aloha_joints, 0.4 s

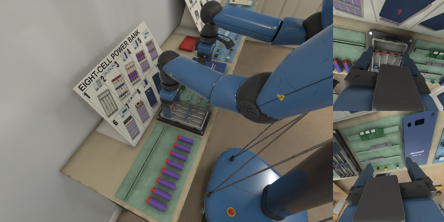R joints 0 -3 100 0 -98 0, 420 -217 104, 0 0 -100, 0 -100 0, 94. L joints -28 19 61 0 -80 28, 483 -2 38, 0 0 -100, -1 -100 0, 84. Torso joints 845. Base. Camera 270 422 626, 30 -53 -79, -91 -42 -7
[-0.494, 0.331, 1.056, 0.001, -1.389, 0.487, 0.89, 0.003, -0.046, 1.749, 0.000, -1.703, -0.003, 1.00, 0.845, 0.000, 0.000, 0.000]

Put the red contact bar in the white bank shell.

[-0.493, 0.339, 1.042, 0.003, -1.389, 0.486, 1.00, 0.003, -0.046, 1.749, 0.000, -1.703, -0.003, 1.00, 0.845, 0.000, 0.000, 0.000]
